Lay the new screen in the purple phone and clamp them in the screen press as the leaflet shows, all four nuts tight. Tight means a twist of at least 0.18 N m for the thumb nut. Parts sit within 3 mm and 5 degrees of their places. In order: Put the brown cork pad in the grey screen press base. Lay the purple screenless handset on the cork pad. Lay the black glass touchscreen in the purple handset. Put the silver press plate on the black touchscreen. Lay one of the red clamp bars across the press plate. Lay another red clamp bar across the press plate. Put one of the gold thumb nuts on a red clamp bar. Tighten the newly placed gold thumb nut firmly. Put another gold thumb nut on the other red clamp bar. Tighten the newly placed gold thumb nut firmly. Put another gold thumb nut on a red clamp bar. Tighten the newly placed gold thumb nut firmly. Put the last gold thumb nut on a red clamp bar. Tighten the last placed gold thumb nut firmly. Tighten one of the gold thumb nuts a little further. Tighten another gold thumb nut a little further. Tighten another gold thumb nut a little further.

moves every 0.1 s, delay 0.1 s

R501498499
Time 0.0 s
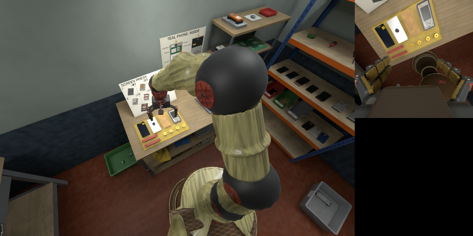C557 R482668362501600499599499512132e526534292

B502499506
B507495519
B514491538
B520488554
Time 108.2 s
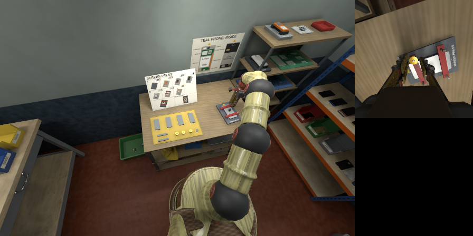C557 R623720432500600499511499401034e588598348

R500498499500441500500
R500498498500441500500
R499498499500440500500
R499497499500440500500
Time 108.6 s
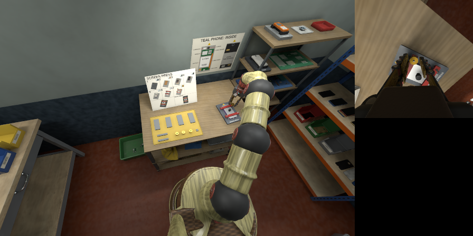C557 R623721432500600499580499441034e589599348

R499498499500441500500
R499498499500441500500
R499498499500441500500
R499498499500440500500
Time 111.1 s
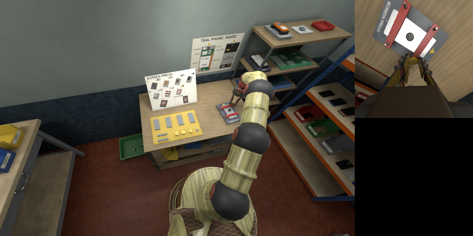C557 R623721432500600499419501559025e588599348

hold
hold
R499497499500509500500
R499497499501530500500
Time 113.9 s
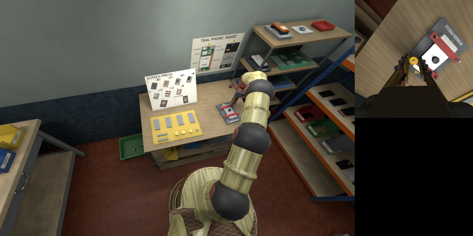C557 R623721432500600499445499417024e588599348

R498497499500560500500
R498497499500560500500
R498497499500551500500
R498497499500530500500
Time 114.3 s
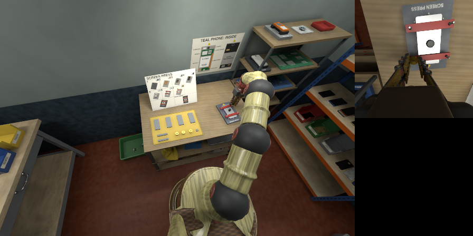C557 R623721432500600499401500484024e588599348

Re503505507
hold
hold
R498497499500500500510
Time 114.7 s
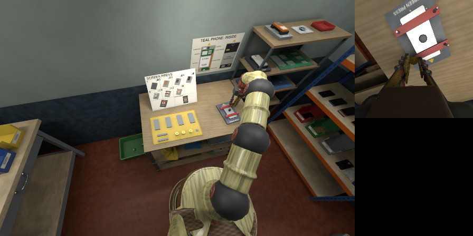C557 R622721432500600499401500511024e588598348

hold
hold
hold
R499498498
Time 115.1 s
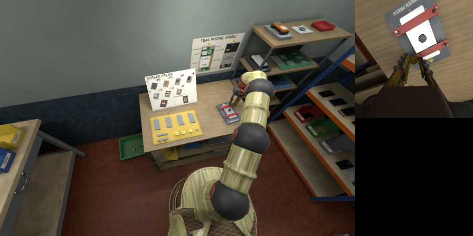C557 R622721432500600499401500511031e588598348

R500499498
R500499498500498500500
R500498499500481500500
R499497498500459500500
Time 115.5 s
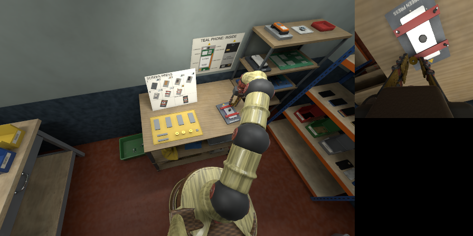C557 R623721432500600499400500509034e588598348

R499497498500445500500
R499498498500441500500
R499498498500441500500
R499498498500440500500
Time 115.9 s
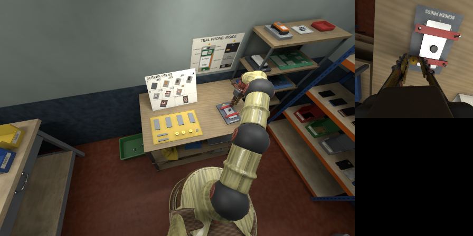C557 R623721432500600499421499439034e588598348

R500498499500440500500
R500498499500440500500
R500498498500441500500
R500497499500441500500
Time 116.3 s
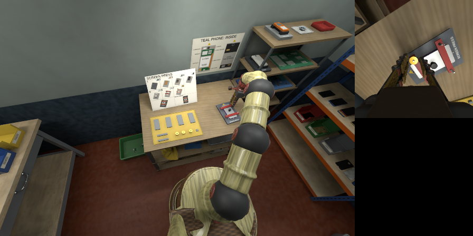C557 R623721432500600499491499400034e588598348

R499498498500441500500
R499498499500441500500
R499498499500440500500
R500498499500440500500
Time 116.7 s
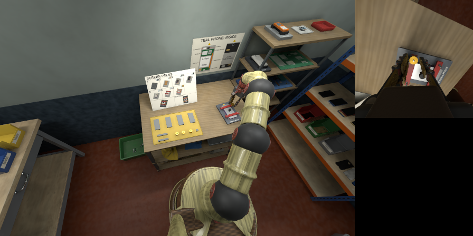C557 R623721432500600499567499425034e589598348

R500498499500440500500
R499498499500441500500
R499498499500441500500
R499498499500441500500
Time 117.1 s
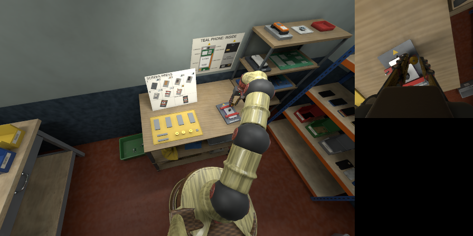C557 R623721432500600499600500498034e589598348

R499498499500440500500
R499497500500440500500
R499498499501441500500
R499497499501441500500
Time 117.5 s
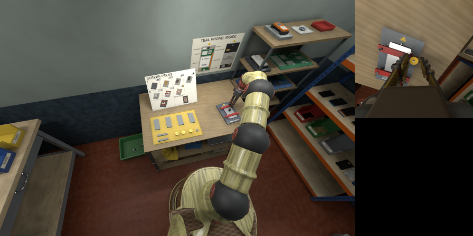C557 R623721433500600499569501572034e589599348

R499498498500441500500
R498497499500440500500
R498498499500440500500
R498498499501440500500
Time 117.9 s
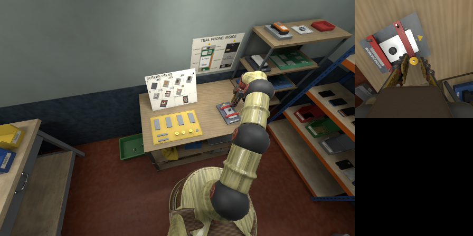C557 R623721432499600499494501600034e589599348

R499498499501441500500
R499498498500442500500
R499498498500459500500
R499498499500481500500
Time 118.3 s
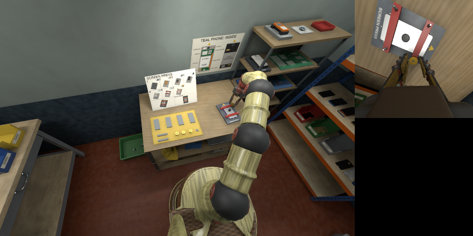C557 R623721432500600499424501565034e589599348

Re501503504
hold
R499498498
hold
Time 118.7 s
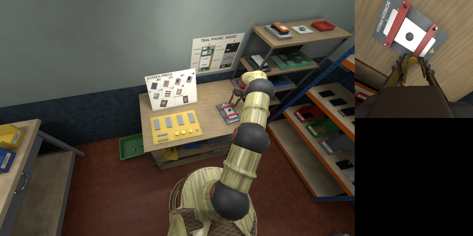C557 R623721433500600499419500559034e589598348

hold
R499498498500500500483
hold
R499498499
hold
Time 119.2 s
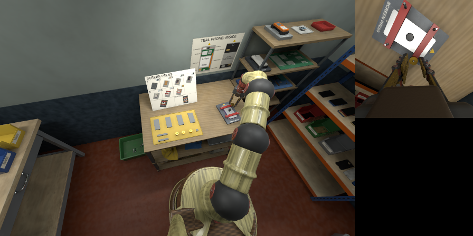C557 R623721432499600499419500559033e589598348

hold
hold
hold
R498498499501500500492
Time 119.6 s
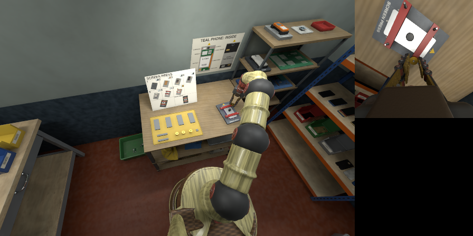C557 R623721432500600499419500559024e589599349

R499498499501501500500
R499498499500518500500
R499498499500541500500
R499498499500556500500
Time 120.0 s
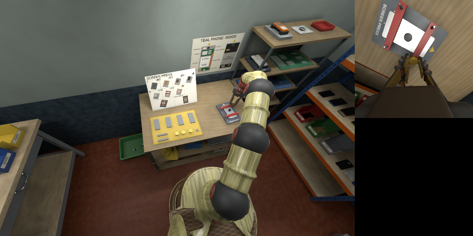C557 R623721433500600499429501571024e589598349

R499498499500559500500
R499498499500559500500
R499498499500560500500
R499498499500560500500
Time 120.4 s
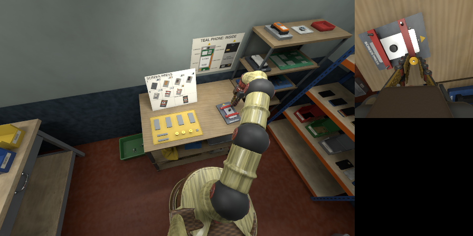C557 R623721433500600499502501600024e589598348

R499498499500560500500
R499498499500559500500
R499498498500559500500
R499498498500559500500
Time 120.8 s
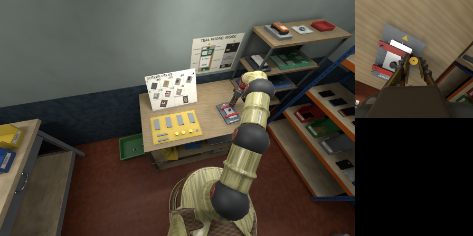C557 R623721433500600499575501566024e589598348

R499498498500560500500
R499498498500560500500
R499498498500560500500
R499498498500560500500
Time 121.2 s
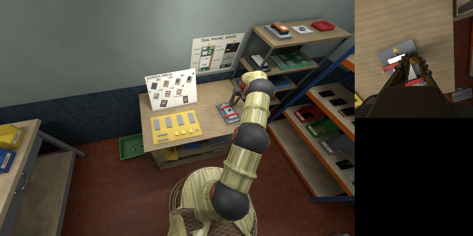C557 R623721432500600499599500490024e589598348

R498498498500560500500
R498498498500559500500
R498498498500559500500
R498498498500559500500
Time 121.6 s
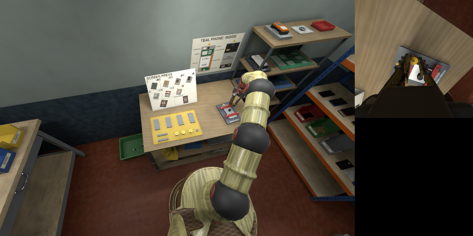C557 R623721432500600499560499420024e588598348

R498498498500560500500
R498498498500560500500
R498498499500560500500
R498498499500559500500
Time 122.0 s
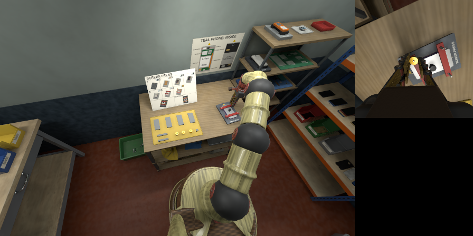C557 R623721432500600499482499402024e588598348

R498498499500559500500
R498498499500559500500
R498498499500560500500
R498498499500560500500
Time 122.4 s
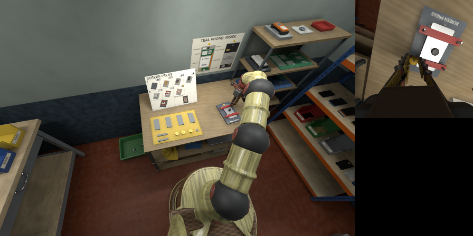C557 R623721432500600499416499446024e588598348

R498498499500558500500
R498498499500541500500
R498498499500519500500
hold
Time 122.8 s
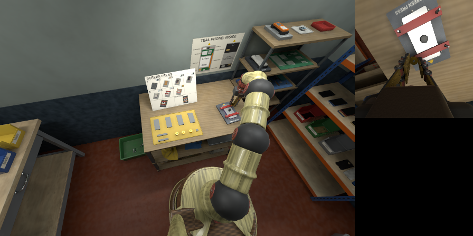C557 R623721432500600499400500509024e588599348

hold
R498497499500500500510
hold
hold
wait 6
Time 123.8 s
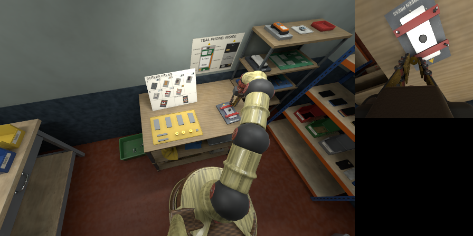C557 R622721432500600499401500511024e588598348

R499498499
hold
hold
hold
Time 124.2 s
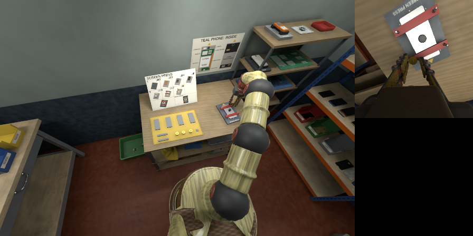C557 R623721432500600499401500511034e589599348

hold
R498487498501498500500
R495477496501494500500
R483471488500486500500
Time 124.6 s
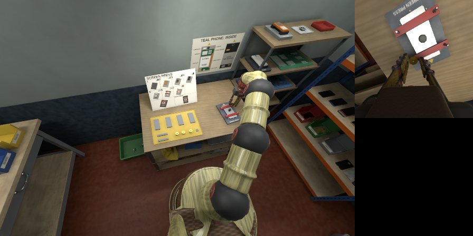C557 R622720432500600499400500510034e588598348

R468477477499477500500
R457486471500471500500
R453493469500469500500
R452498468499467500500
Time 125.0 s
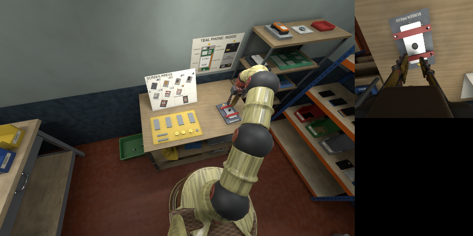C557 R612711425500600500402500482034e582583343

R453498469499465500500
R453498468499464501500
R452498468499463501500
R452498467499462501500
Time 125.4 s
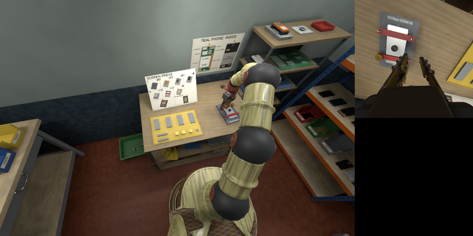C557 R594711413500600499421500439034e573572337

R452498468500461500500
R452498468500461501500
R452498468499461501500
R453498468499461501500
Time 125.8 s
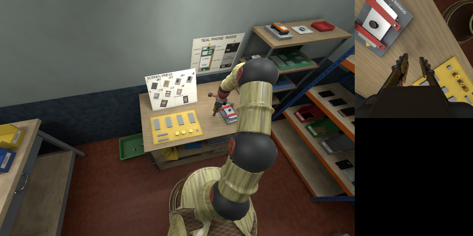C557 R575711401501600500463500407034e563564332

R453498468499462500500
R453498468500462501500
R452498468500463501500
R453499468499464501500
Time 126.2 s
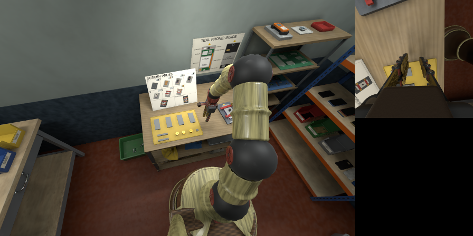C557 R557711388501600499516499401034e553558326

R453500469499465501500
R455505470499467501500
R458510471500469501500
R470516479500471501500
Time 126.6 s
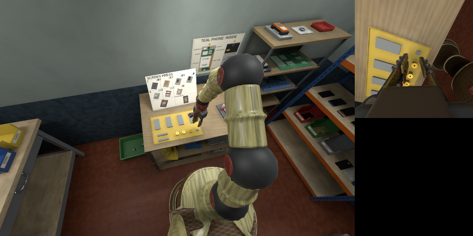C557 R538712376501600499561499421034e544554321

R484518488500474501500
R495513496499484501500
R500504499500494501500
hold
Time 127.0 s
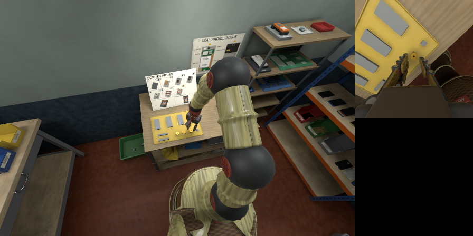C557 R530719370501600499584499446034e539557322

hold
R501498499500500500500
hold
R501499500
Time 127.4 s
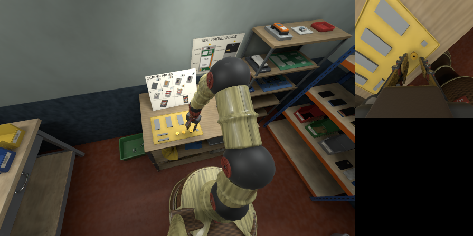C557 R530719370500600499584500446034e538557322

R501503499
R501509499
R501514498
R501515498
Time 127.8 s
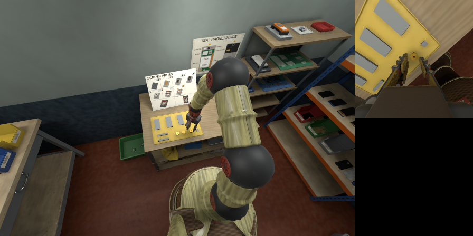C557 R530720370500600499584499447034e538559323

R501513499
R501510500
R501506499
hold
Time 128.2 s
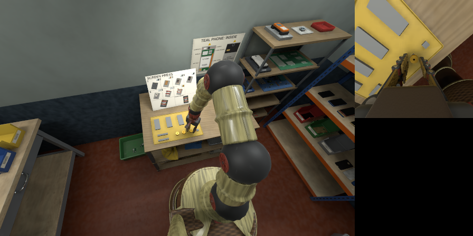C557 R530726370500600499584499446034e538563326

hold
hold
hold
hold
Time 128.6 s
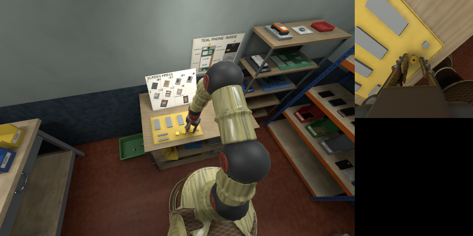C557 R530727370500600499584499446034e538563327

hold
R502499500
R503499500
hold
R502499499
hold
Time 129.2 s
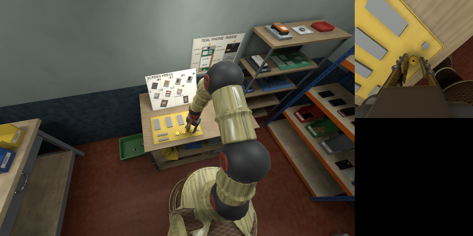C557 R530727370500600499584499446034e538563327

hold
R501498499500500500483
hold
hold
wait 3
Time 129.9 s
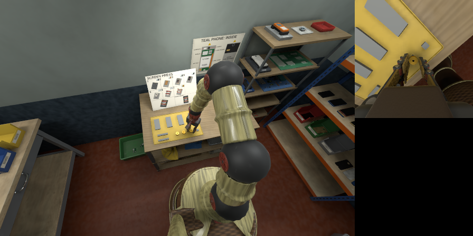C557 R531727370500600499584499446026e538563327

hold
R501499499500500500491
hold
hold
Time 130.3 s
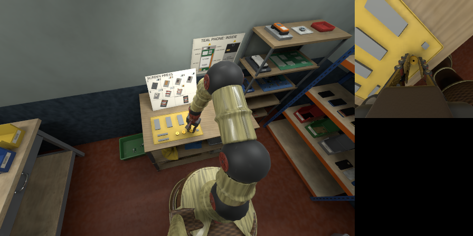C557 R531727370500600499584499446024e538563327

R501489499
R502477500500498500500
R507465503500488501500
R515462505500477500500
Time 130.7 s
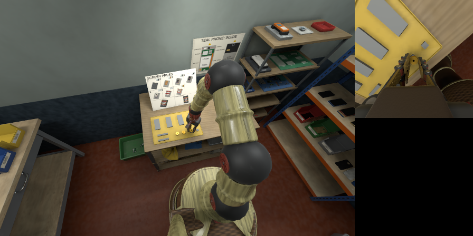C557 R531724370500600499585499447024e538561324

R527470511500467500500
R537482516500461500500
R543493519500457500500
R545498518500454499500
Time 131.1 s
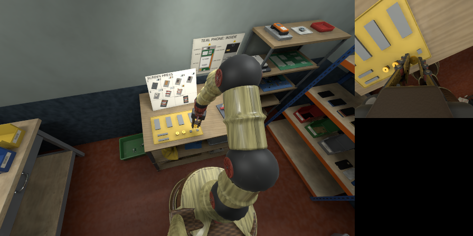C557 R540712375499600499599500485024e545554321

R544499518501452499500
R544498517501450499500
R544498518501449499500
R544498518501448499500
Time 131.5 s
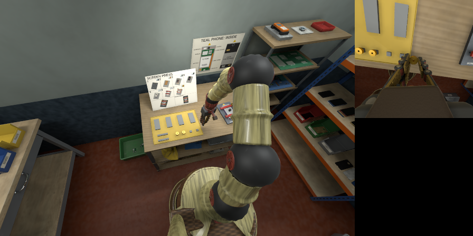C557 R557712382499600499588501548024e554557323

R544499518500448499500
R544499518501448499500
R544499518501448499500
R543498518501449499500
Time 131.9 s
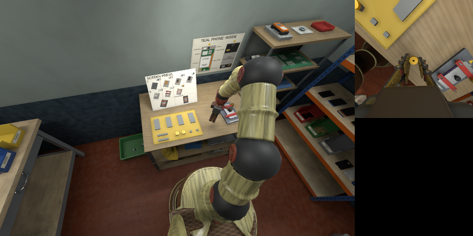C557 R574712389499600499534502594024e563560327

R543498518500450499500
R542498518500452499500
R542499518501454500500
R541500517501457500500
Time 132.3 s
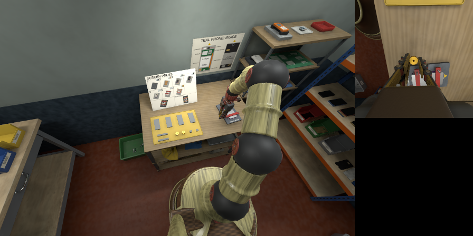C557 R591712397500600498467502594024e572565330

R534502513501460499500
R524505509501465499500
R512503504501478499500
Re505503510
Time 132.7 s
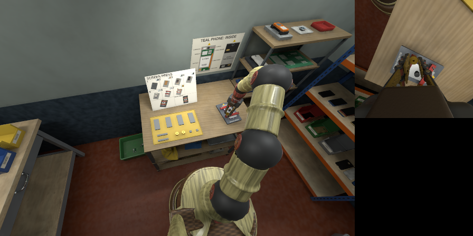C557 R605714403499600499422500562024e579571333

R499497499501498499500
hold
R499499499500500500500
hold
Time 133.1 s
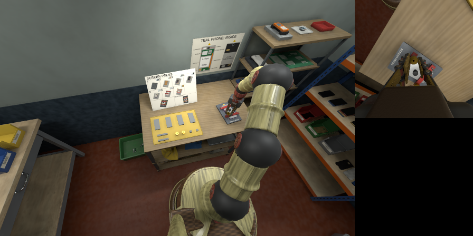C557 R606714403500600499417501556024e580571334

R500501499
R499501499
R499501498
R499501498
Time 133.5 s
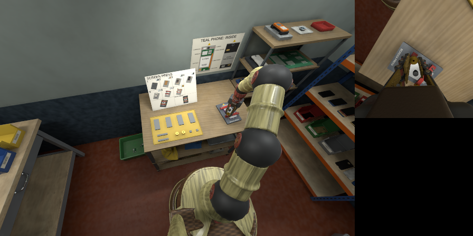C557 R606715403500600499417500556024e580571334

R499502498
R499504498
R500505499
R500507499
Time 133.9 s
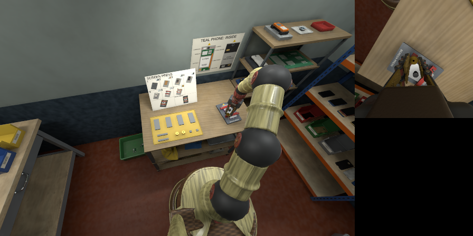C557 R606717403500600499417500556024e580572335

R500507499
R500505498
hold
hold
